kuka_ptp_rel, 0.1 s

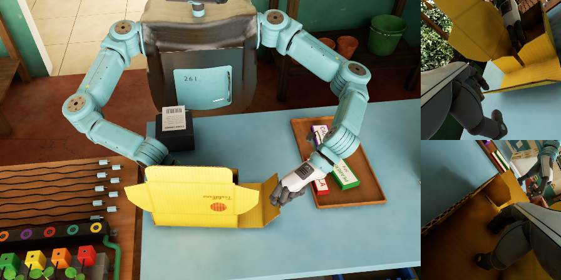R joints 87 27 -77 82 91 -58 -39, 579 -44 878, 15 0 -99, 9 100 2, 55, tips 15 15 124, 21 85 126, 4 84 125. L joints 84 46 -68 78 107 -53 -41, 628 192 919, 12 -21 -97, -47 85 -24, 29, tips 16 -16 107, 16 -77 108, 6 -44 74. Torso joints 225. Base. Camera 1199 -13 1796, -68 2 -73, 7 100 -4

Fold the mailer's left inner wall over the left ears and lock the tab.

R: PTP_REL {A1 0.13, A2 0.04, A3 0.05, A4 0.18, A5 0.00, A6 -0.12, A7 0.20}
R: GRIP(55.0)
L: PTP_REL {A1 -0.05, A2 -0.04, A3 0.28, A4 -0.30, A5 0.67, A6 -0.60, A7 -0.61}
L: GRIP(28.1)
L: SET_thumb({thumb_x -0.1, thumb_y -1.9, thumb_z 0.4})
